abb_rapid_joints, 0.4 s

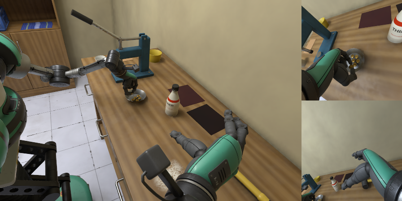R joints 19 50 30 106 -80 58 -152, 515 -359 1188, 38 87 -32, 90 -25 36, 96, tips 15 -12 123, 21 106 124, 4 106 125, -13 107 122, -28 104 102. L joints 48 27 -36 105 22 -107 75, 544 151 904, -5 -21 -98, -79 -59 17, 5, tips 18 -32 107, 18 -60 108, 7 -44 67, -10 -41 60, -22 -41 54. Torso joints 237. Camera 300 -540 1454, 36 69 -63, 91 -42 5
T_ROB_R: MoveAbsJ [18.5,50.0,29.7,106.5,-80.2,58.3,-151.6], vmax, fine, tool0;
T_ROB_R: g_MoveTo 96.0;
T_ROB_R: Set_thumb [14.9,-12.0,123.1];
T_ROB_R: Set_index [21.1,105.6,124.2];
T_ROB_R: Set_middle [3.9,106.3,125.3];
T_ROB_R: Set_ring [-12.6,106.7,121.6];
T_ROB_R: Set_little [-28.1,104.4,102.2];
T_ROB_L: MoveAbsJ [48.0,26.7,-35.9,105.3,21.6,-106.8,74.7], vmax, fine, tool0;
T_ROB_L: g_MoveTo 5.5;
T_ROB_L: Set_thumb [17.9,-31.5,106.7];
T_ROB_L: Set_index [18.4,-60.0,108.0];
T_ROB_L: Set_middle [6.7,-44.0,67.2];
T_ROB_L: Set_ring [-9.9,-41.4,59.6];
T_ROB_L: Set_little [-21.8,-40.6,54.1];
Set_torso [236.9];

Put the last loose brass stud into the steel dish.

T_ROB_L: MoveAbsJ [48.0,28.6,-34.6,101.2,21.8,-105.0,72.5], vmax, fine, tool0;
T_ROB_L: g_MoveTo 2.3;
T_ROB_L: Set_thumb [17.5,-32.7,105.6];
T_ROB_L: Set_index [19.0,-56.3,106.1];
T_ROB_L: Set_middle [6.7,-44.0,67.4];
T_ROB_L: Set_ring [-10.0,-42.1,59.2];
T_ROB_L: Set_little [-21.6,-40.5,54.2];
